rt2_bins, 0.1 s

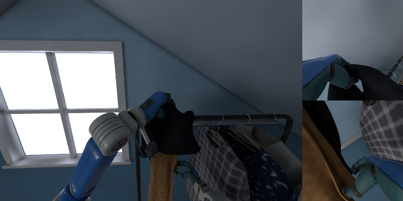R 621 -185 1166, 57 78 -27, 80 -59 0, 50, tips 15 14 124, 21 79 125, 4 79 125. L 496 -96 1581, 62 -64 -45, -31 33 -89, 2, tips 16 -42 123, 22 -57 127, 4 -61 124. Base. Head -3 14. Camera 147 -6 1704, 97 -5 -25, -5 -100 0

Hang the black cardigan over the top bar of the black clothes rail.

0 128 129 127 128 128 128 122 128 128 128 128 128 128 128 128 128 128 128 128 128 128 128 255 128 128 128 128 128 128 128 128 128 128 128 128 128 128
